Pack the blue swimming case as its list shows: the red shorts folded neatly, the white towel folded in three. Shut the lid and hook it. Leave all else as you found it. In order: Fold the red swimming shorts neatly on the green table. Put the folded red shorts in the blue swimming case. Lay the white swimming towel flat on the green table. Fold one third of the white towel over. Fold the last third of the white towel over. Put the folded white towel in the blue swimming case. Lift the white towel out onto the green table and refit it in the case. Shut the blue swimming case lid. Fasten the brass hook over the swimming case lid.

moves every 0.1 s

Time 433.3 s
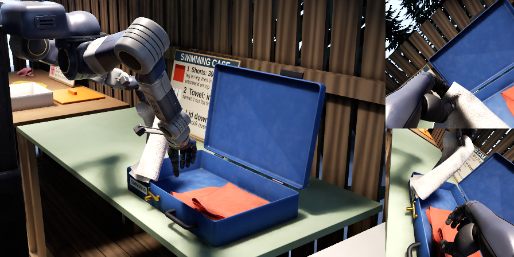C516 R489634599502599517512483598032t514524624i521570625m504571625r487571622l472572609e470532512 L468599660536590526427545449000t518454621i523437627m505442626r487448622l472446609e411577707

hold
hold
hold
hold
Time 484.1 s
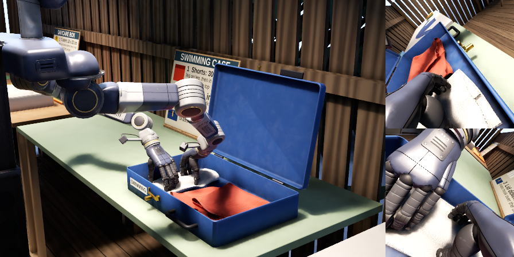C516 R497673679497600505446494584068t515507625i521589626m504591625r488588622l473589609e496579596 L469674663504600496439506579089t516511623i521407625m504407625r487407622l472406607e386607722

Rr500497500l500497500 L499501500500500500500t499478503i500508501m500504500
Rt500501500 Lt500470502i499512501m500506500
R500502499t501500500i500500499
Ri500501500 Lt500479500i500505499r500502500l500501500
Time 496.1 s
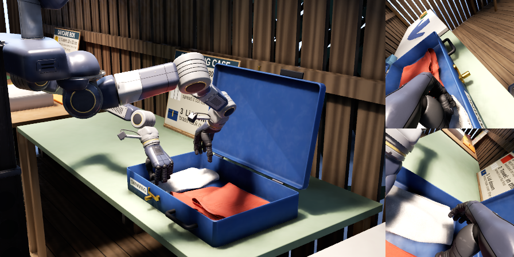C516 R509648672500600500458500591077t515500625i521592626m504592625r488593622l472594607e498560587 L467666645495600497440500580000t521456581i518454624m506456574r490460566l478461560e399601719

L502481508i500498501
L503481511501498498500
L504480514501497498500
L504479517502497498500
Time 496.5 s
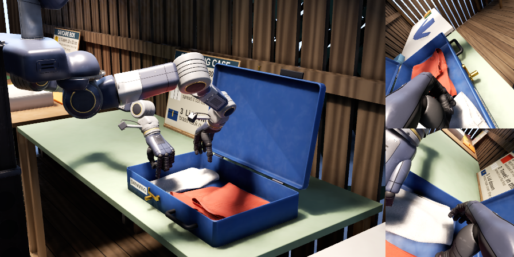C516 R509648672500600500458500591077t515500625i521592626m504592625r488593622l472594607e498560587 L469657650498600498437500578000t521456581i518452625m506456574r490460566l478461560e397597722

L504478519502497498500
L505480520501497498500e493487508
L503487513e496491505
Le499498501
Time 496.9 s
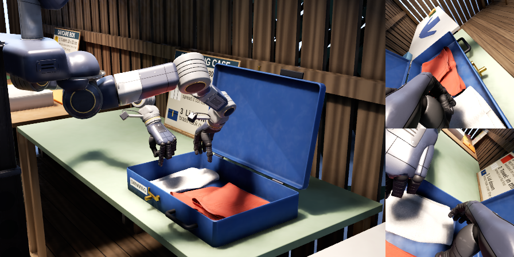C516 R509648672500600500458500591077t515500625i521592626m504592625r488593622l472594607e498560587 L471651657500600499435500576000t521456581i518452625m506456574r490460566l478461560e394592725

L499499500501500500500
L499500499
hold
hold
Lt500500507i499491502
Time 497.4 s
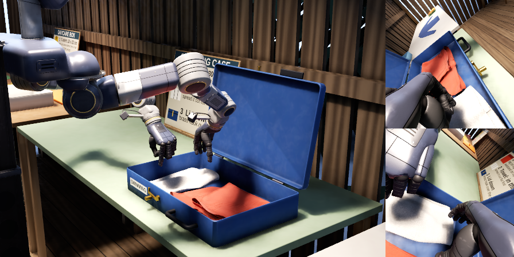C516 R509648672500600500458500591077t515500625i521592626m504592625r488593622l472594607e498560587 L471651657500600500435500576000t521456581i518452625m506456574r490460566l478461560e394591725

Lt498509529i497473504
Lt496533543i498459503
Lt495551535i499453498l501500500
Lt496546516i500466495
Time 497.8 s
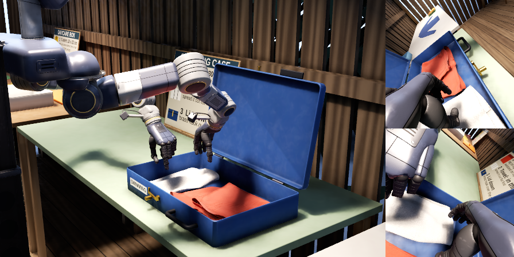C516 R509648672500600500458500591077t515500625i521592626m504592625r488593622l472594607e498560587 L471651657500600500435500576034t517483623i515412628m506456574r490460566l478461560e394591725

Lt498528500
Lt499512498
hold
Lt500494501i500504501
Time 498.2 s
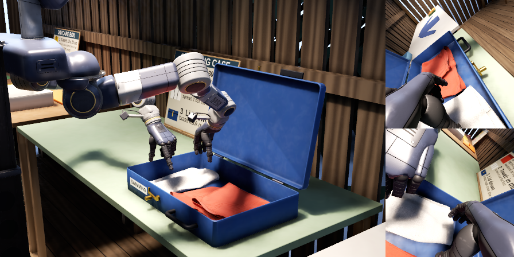C516 R509648672500600500458500591077t515500625i521592626m504592625r488593622l472594607e498560587 L471651657500600500435500576072t515512623i515394624m506456574r490460566l478461560e394591725

L497501499499500500500t500485502i500512502
L496503498499500501500
L495505498499499502500i500513500
L494506498498499503500i500511500
